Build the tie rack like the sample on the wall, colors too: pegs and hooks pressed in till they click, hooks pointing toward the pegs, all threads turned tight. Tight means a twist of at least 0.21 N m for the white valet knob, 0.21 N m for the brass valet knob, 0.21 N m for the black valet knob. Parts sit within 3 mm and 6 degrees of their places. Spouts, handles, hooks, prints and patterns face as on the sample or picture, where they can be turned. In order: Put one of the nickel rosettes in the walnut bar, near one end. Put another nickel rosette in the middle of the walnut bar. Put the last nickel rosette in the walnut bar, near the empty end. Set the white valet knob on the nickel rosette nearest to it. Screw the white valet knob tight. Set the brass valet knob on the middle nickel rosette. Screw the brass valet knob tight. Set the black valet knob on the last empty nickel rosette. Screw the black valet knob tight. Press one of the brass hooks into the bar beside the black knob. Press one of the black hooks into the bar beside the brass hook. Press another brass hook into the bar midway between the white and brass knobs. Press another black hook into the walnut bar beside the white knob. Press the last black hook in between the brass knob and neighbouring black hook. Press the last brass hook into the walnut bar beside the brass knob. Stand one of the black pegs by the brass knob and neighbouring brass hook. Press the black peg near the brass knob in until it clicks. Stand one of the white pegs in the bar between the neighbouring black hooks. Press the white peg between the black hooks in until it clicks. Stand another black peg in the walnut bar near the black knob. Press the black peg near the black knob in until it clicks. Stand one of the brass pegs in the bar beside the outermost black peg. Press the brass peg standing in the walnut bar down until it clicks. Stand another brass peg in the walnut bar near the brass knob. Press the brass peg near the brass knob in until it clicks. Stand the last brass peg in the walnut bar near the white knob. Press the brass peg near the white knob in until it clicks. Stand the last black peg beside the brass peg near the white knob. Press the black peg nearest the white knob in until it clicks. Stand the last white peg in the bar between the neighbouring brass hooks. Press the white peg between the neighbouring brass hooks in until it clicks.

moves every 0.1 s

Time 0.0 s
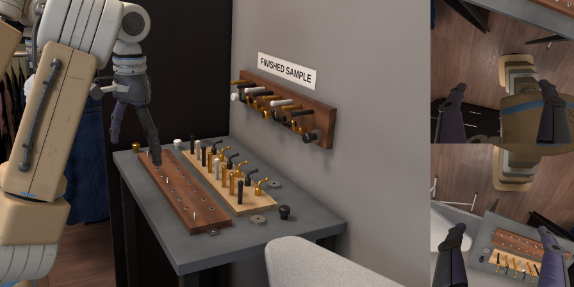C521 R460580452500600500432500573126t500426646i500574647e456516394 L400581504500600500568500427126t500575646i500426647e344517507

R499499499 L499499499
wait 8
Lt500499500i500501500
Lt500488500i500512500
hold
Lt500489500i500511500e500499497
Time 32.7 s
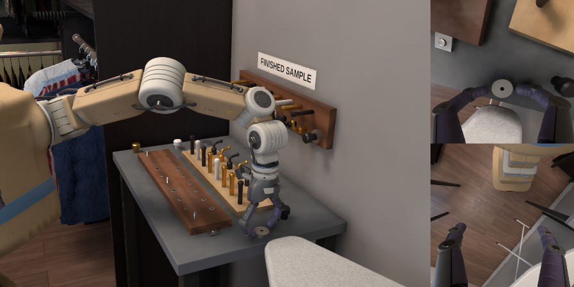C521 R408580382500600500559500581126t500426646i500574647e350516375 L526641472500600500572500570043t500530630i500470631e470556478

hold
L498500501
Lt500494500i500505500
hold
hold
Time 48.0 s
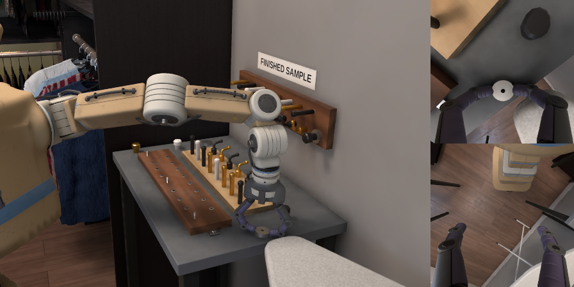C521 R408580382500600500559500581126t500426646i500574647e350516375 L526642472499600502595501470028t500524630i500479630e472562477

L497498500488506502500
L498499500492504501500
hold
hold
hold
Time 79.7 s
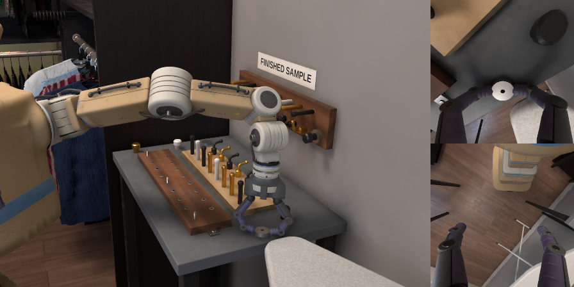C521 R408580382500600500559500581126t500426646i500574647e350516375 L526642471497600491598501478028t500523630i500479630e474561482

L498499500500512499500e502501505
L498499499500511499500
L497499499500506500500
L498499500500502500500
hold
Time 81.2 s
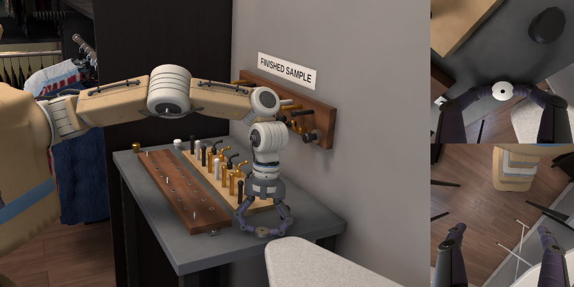C521 R408580382500600500559500581126t500426646i500574647e350516375 L526642471498600490598500482028t500523630i500479630e473559481

L498499501500481500500
L498499500500482500500
L498499500500482500500
L498499500500481500500
L498499500500481500500
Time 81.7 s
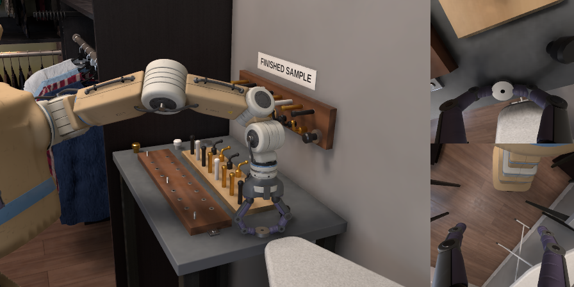C521 R408580382500600500559500581126t500426646i500574647e350516375 L527642471502599490599500517028t500523630i500479630e471556479

L498499500500484500500
L498499500500490500500
hold
hold
hold
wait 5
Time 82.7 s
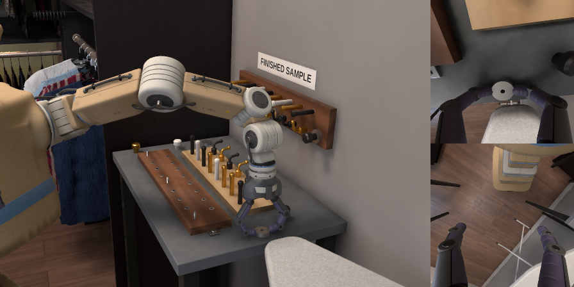C521 R408580382500600500559500581126t500426646i500574647e350516375 L527642471503600491594500533028t500523630i500479630e470555478

L498499500505505500500
L498499500509510501500
L498499499511512501500
L499499500511512501500
L499498500511512501500
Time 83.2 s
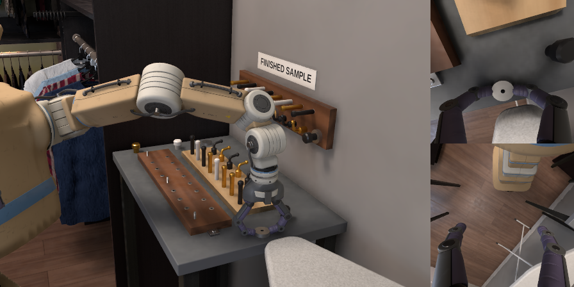C521 R408580382500600500559500581126t500426646i500574647e350516375 L526642472502600505598498517028t500524630i500479630e470558475

L498499500511511501500
L498499500512511500500
L498499500512511500500
L498499500511512501500
L498500501511512501500
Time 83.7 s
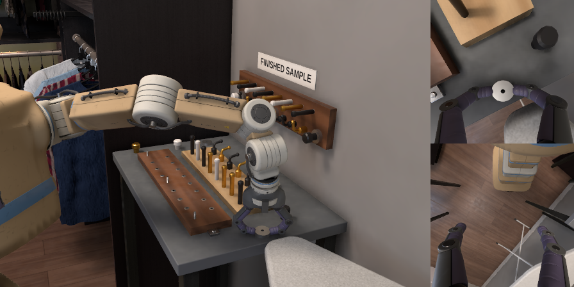C521 R408580382500600500559500581126t500426646i500574647e350516375 L527642472504597526600498495028t500524630i500479630e468563469

L497500501511511501500
L497500500510510501500
L498500500506507501500
hold
hold
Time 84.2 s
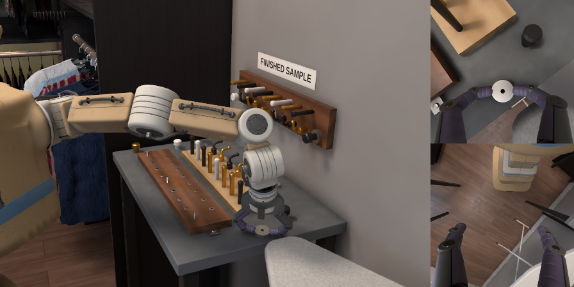C521 R408580382500600500559500581126t500426646i500574647e350516375 L527641473507592538598500481028t500523629i500479630e467566465

hold
hold
L497499501500500500500
hold
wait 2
L498500500506500499500
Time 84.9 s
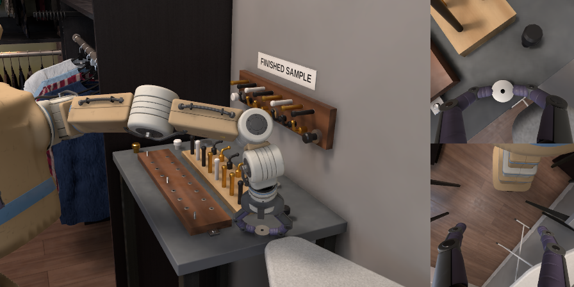C521 R408580382500600500559500581126t500426646i500574647e350516375 L527641473507592538598500481028t500524630i500479630e467566465

L498500500511500498500
L497500500513500497500
L497500500512500498500
L498500500508500499500
hold
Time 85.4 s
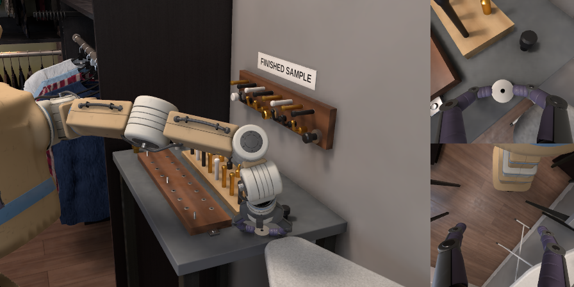C521 R408580382500600500559500581126t500426646i500574647e350516375 L527641473510583555598500481028t500523629i500479630e466571462

hold
hold
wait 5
L497492501500499500500
L495483502500496500500
L487474504500490500500
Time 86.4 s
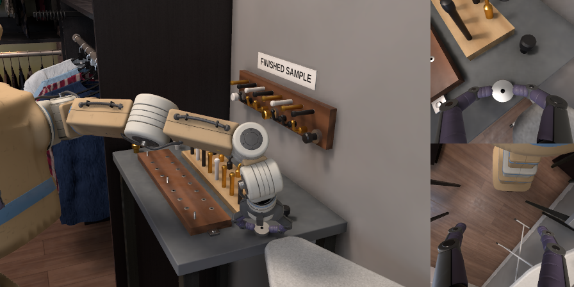C521 R408580382500600500559500581126t500426646i500574647e350516375 L526638473509582556599500483028t500524630i500479630e466569463

L476469505500485500500
L464474506500481500500
L456484507500478500500
L452492508501477500500
L451497509501477501500
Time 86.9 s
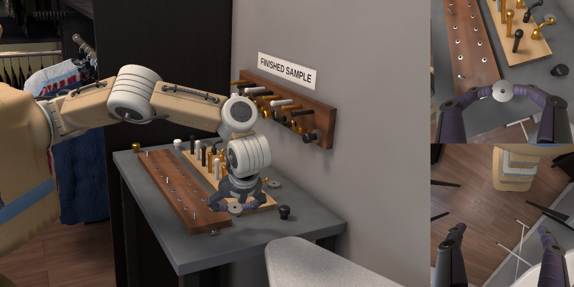C521 R408580382500600500559500581126t500426646i500574647e350516375 L508628476490583555598499519028t500524630i500479630e458555460

L452499509500478501500
L456500508500480501500
L466501506500485501500
L479501504500491500500
L488501503
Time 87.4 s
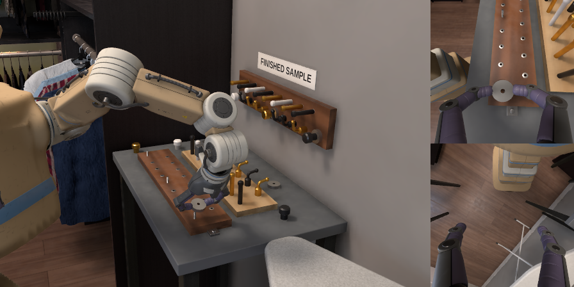C521 R408580382500600500559500581126t500426646i500574647e350516375 L488629480474583550588500547028t500524630i500479630e450547457

L494500501
L497499501500499501500
L498498501
L498499500500500500500
L498499500
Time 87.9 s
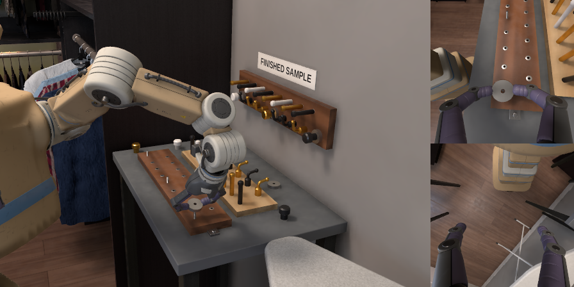C521 R408580382500600500559500581126t500426646i500574647e350516375 L487629480472582549587500549028t500524630i500479630e450547457

hold
hold
hold
L500499501
hold
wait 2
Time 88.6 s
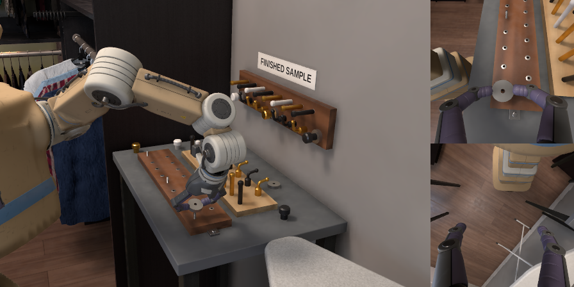C521 R408580382500600500559500581126t500426646i500574647e350516375 L487629480472582549587500549028t500524630i500479630e450547457

L499494501496493497500
L499491501493485494500
L499494501491480493500e508485521
L499498500491479492500e506488518
L499501500492481492500
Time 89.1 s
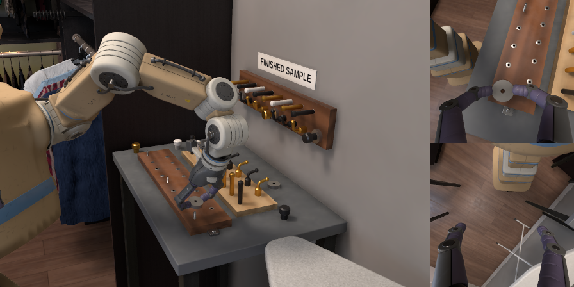C521 R408580382500600500559500581126t500426646i500574647e350516375 L487627480470590531571500570028t500524630i500479630e452541464

L498503500494484493500
L498503500496490495500
L499501500498495497500
hold
hold
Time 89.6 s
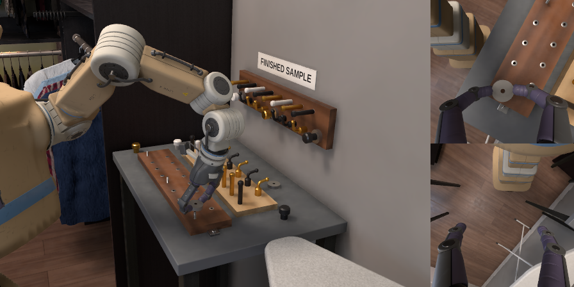C521 R408580382500600500559500581126t500426646i500574647e351516375 L487629480473594520558500581028t500524630i500479630e451538467

L498501500
L498504500
L498504500
L498503500
L499503501
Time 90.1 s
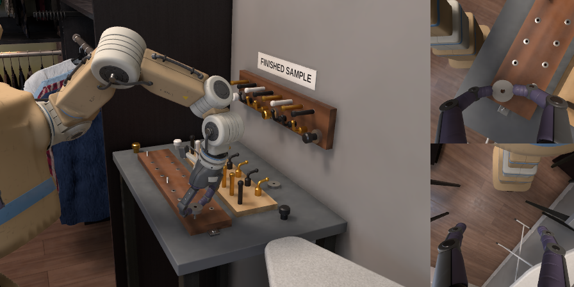C521 R408580382500600500559500581126t500426646i500574647e351516375 L487631479473594520559500581028t500524630i500479630e451539466

L499502501
L499502500
L498501500
hold
L499499500
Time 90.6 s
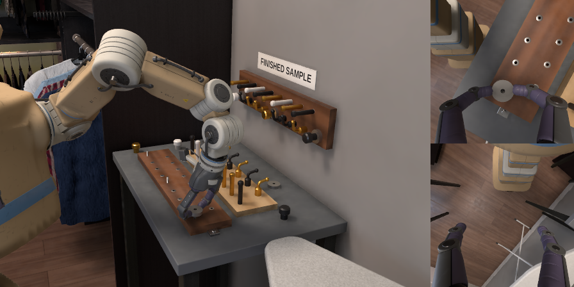C521 R408580382500600500559500581126t500426646i500574647e350516375 L487633480473594520559500581028t500524630i500479630e452540465

hold
hold
L498503500
L498507500
L499508501
L499506501t500496498i500506498
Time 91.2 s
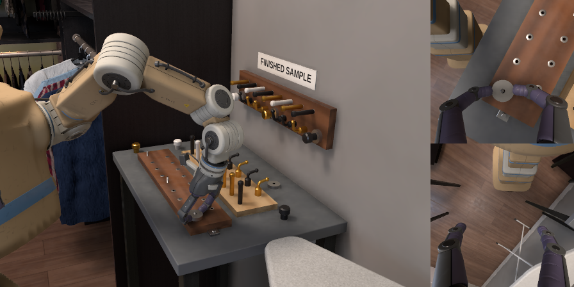C521 R408580382500600500559500581126t500426646i500574647e350516375 L487636480473594520559500581028t500524630i500479630e453542464

Lt500499499i500502499
Lt500501500i500499500
Lt500503500i500497500
Lt500505500i500495500
Lt500506501i500493501
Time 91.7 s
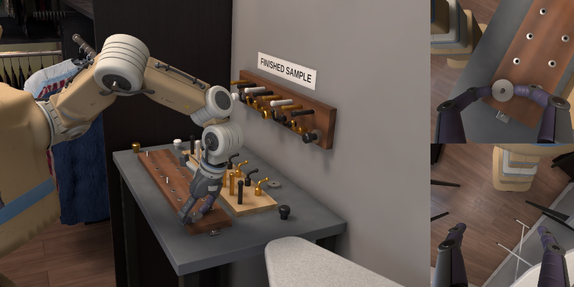C521 R408580382500600500559500581126t500426646i500574647e350516375 L487637480473594520559500581035t500527629i500475630e453542464

Lt500506501i500493501
Li500494501
Li500495501
L499500500
Lt500502502i500500501
Lt500497499i500506499
Lt500495499i500509498
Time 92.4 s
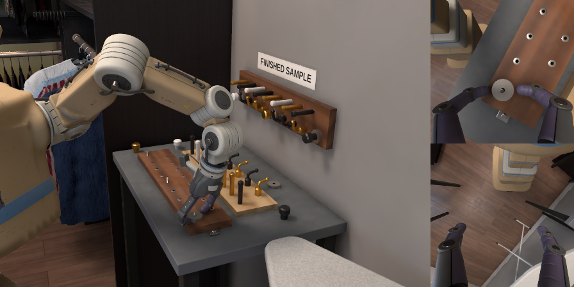C521 R408580382500600500559500581126t500426646i500574647e351516375 L487636480473594520558500581041t500530630i500473630e453542464

Lt500494498i500509497
L498498500i500504499
L498489500t500502502i500494503
L499478501500499499500t500505502i500491503
L503466506498495497500
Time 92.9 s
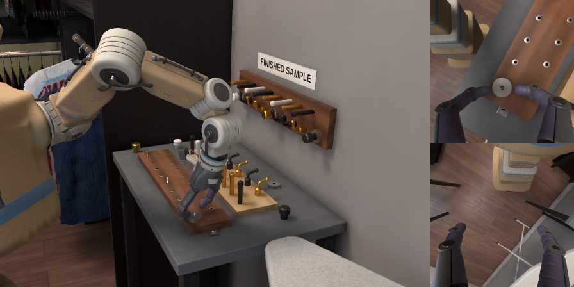C521 R408580382500600500559500581126t500426646i500574647e350516375 L487631480474595519557499582041t500529630i500472631e451540465

L508460512496491494500t500502500i500496500
L516463521495489492500i500499500
L524472529495488490500
L530482535495486489500
L531490537496485489500
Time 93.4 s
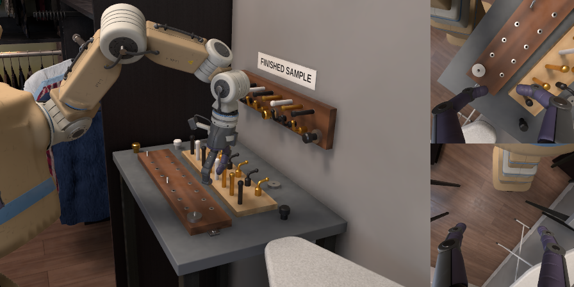C521 R408580382500600500559500581126t500426646i500574647e351516375 L500616493488599505537500593044t500530630i500470631e451530479

L532495538496485488500
L532497538497485487500
L531498537498485487500
L532499537499485486500
L532501536500485486500
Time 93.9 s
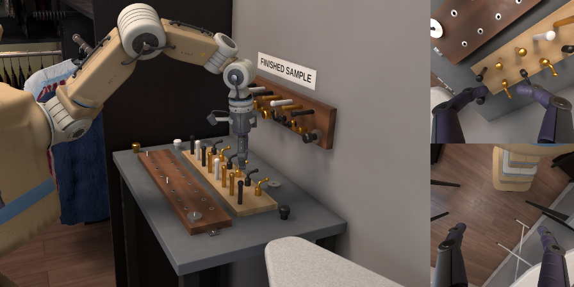C521 R408580382500600500559500581126t500426646i500574647e350516375 L520616514510599499509500600044t500530630i500470631e458530494

L532504535500485486500
L532510533501486487500
L532516532502486487500
L529524526502487487500
L524528520502488489500
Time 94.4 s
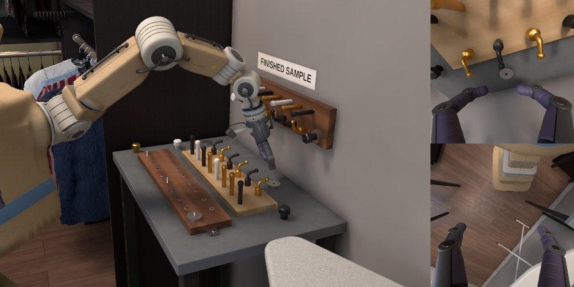C521 R408580382500600500559500581126t500426646i500574647e350516375 L538625531532595505483500598044t500530630i500470631e466537501

L517525513502491492500
L509516505502495494500
L504510502501497496500
L501504500
hold
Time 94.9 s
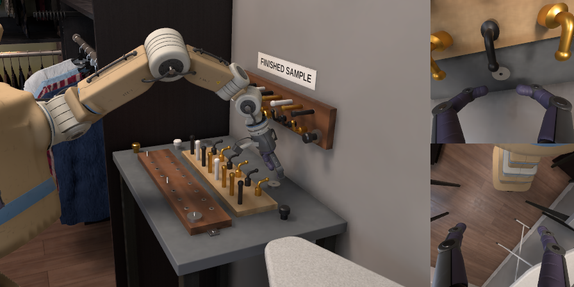C521 R408580382500600500559500581126t500426646i500574647e350516375 L542632533537592509475500597044t500530630i500470631e470544501

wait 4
L498498499
hold
hold
hold
L498505499
L497512498
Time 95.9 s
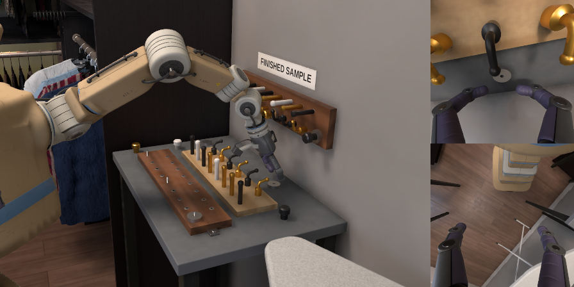C521 R408580382500600500559500581126t500426646i500574647e350516375 L542635533537592509475500597044t500530630i500470631e470544501

L497515498
L497515499
L498512500
L498507500t500494500i500505500
L499502500
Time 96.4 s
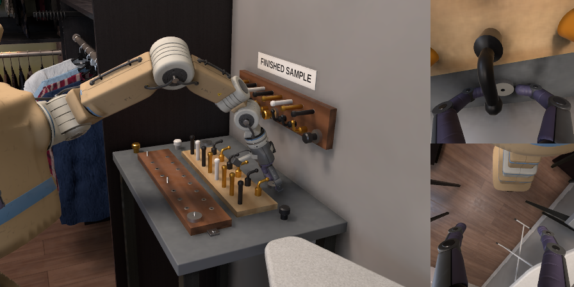C521 R408580382500600500559500581126t500426646i500574647e350516375 L542641533538592509476500597040t500528630i500471630e473548500

L498500500i500505500
Lt500497500i500505500
Lt500498500i500505500
hold
Lt500502500i500500501
Lt500500499i500503499
Lt500498499i500506498
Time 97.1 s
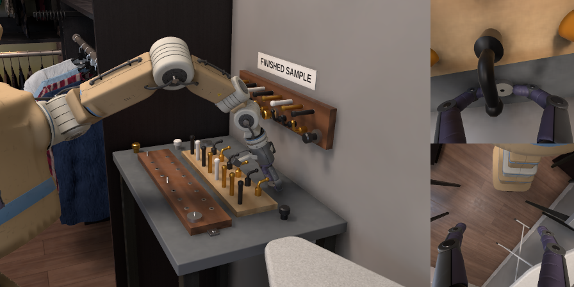C521 R408580382500600500559500581126t500426646i500574647e351516375 L542641533538592509475500597031t500525629i500477630e473548500

Lt500496498i500508497
L498497500
L498490500500502500500t500494499i500508498
L497479500500505500500t500496499i500505499
L493466499500511500500t500498500i500502500
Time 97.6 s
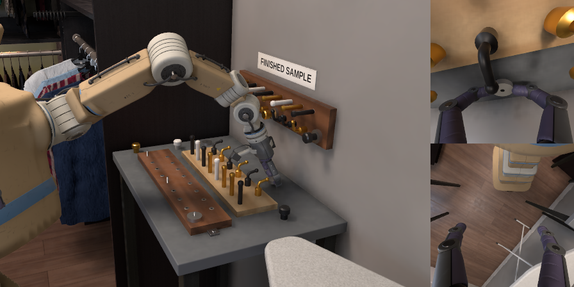C521 R408580382500600500559500581126t500426646i500574647e350516375 L541636533538592507481500598029t500523629i500478630e471546501

L486458499500517500500
L476459498500521500500i500504499
L466466497500523500500t500497499i500505498
L458474495500525500500t500496499i500506498
L453484495500526500500t500496498i500507497e481480504
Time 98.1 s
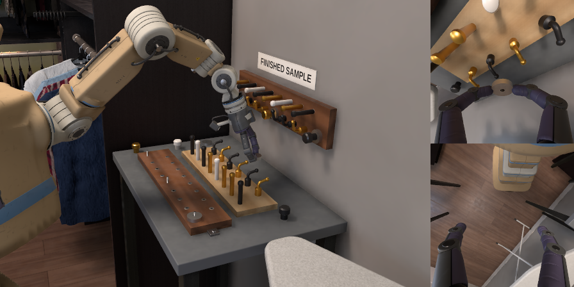C521 R408580382500600500559500581126t500426646i500574647e350516375 L525618531538592492522499597029t500523630i500478630e461532502

L450492495500526501500t500495498i500508497e483484506
L449497494500527501500
L449499494499528501500t500495498i500508497
L449499494499528501500t500494498i500509497
L449499495500527501500
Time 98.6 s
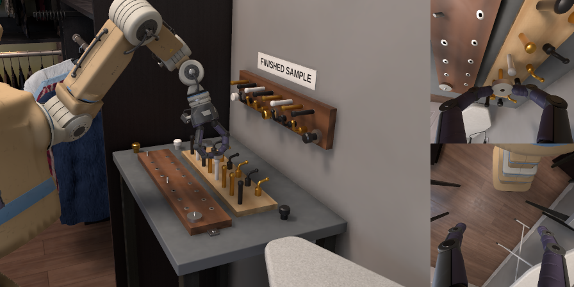C521 R408580382500600500559500581126t500426646i500574647e351517375 L498617528530592474567499575028t500523630i500478630e453525505

L449499494500527501500
L449502494500526501500
L451506494500525501500
L454513495500523501500
L459519495500521502500e509506507
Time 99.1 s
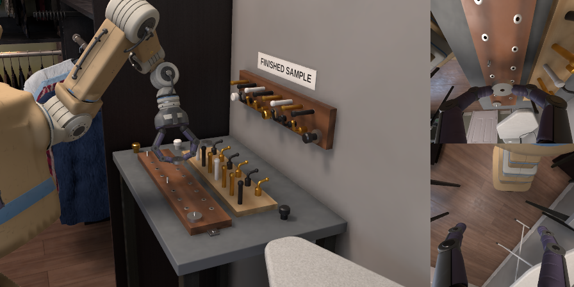C521 R408580382500600500559500581126t500426646i500574647e351517375 L472622525516592464593499537028t500523630i500478630e451524507

L473519497500515502500e511508507
L487515499500510501500
L494510500500505501500t500495498i500508497
L496505500500502501500t500497499i500505498
Li500504498
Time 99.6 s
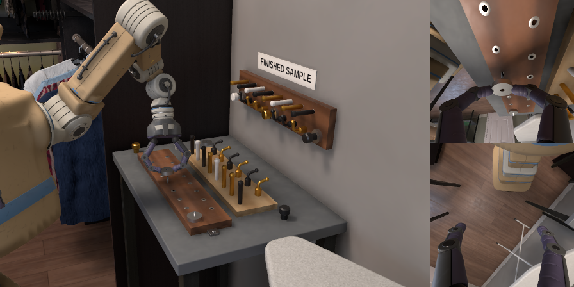C521 R408580382500600500559500581126t500426646i500574647e351516375 L467628525509592462597501525029t500523630i500478630e456527510

hold
Lt500497499
hold
hold
hold
L499502500500500499500
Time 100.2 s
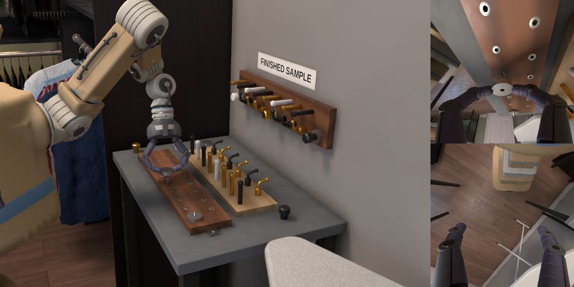C521 R408580382500600500559500581126t500426646i500574647e351516375 L467628525509592462597501525029t500523630i500478630e456527510

L500505501
L500505501501500499500
L499503500
L498502500
L498502500
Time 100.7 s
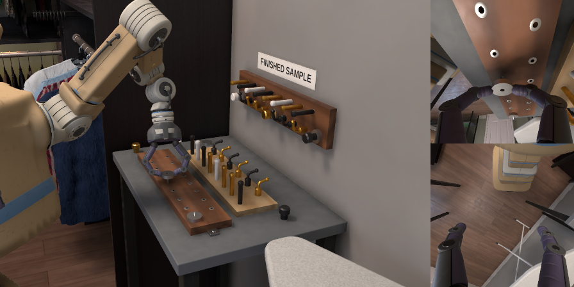C521 R408580382500600500559500581126t500426646i500574647e351516375 L467631525510592463597499525029t500523630i500478630e458529511

L499502500
hold
hold
L498499499
hold
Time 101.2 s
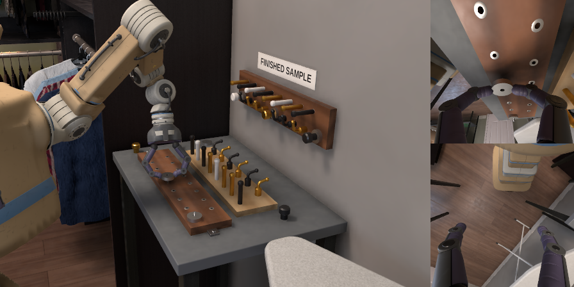C521 R408580382500600500559500581126t500426646i500574647e351516375 L467632525510592463597499525029t500523630i500478630e458529511

hold
L499503500
L499507500
L499508500
L499506500t500498499i500503499
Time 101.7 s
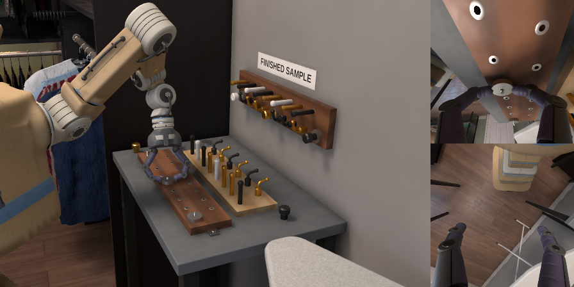C521 R408580382500600500559500581126t500426646i500574647e351516375 L467636525510592463597499525029t500523630i500478630e460531513

Lt500499500i500501500
Lt500501500i500499500
Lt500504500i500497500
L498499500t500506500i500495500
Li500495500
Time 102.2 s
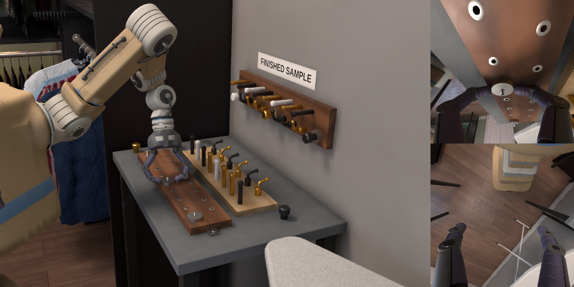C521 R408580382500600500559500581126t500426646i500574647e351516375 L467636525510592463597499525037t500528630i500474630e461532513

hold
Li500497500
Lt500501500i500497500
hold
L499497500t500501500i500497501
L499488500i500499501
L499478501500497500500
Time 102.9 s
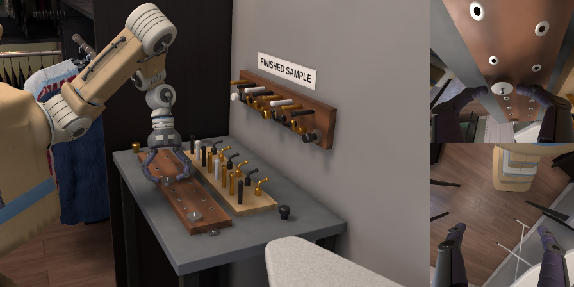C521 R408580382500600500559500581126t500426646i500574647e351516375 L467635525510592463597499525045t500530630i500469631e460531512

L500468510501486500500i500501500
L502463521501474501500
L504470534502466501500e486489502
L507481544502463502500e496498509
L508490549502460502500
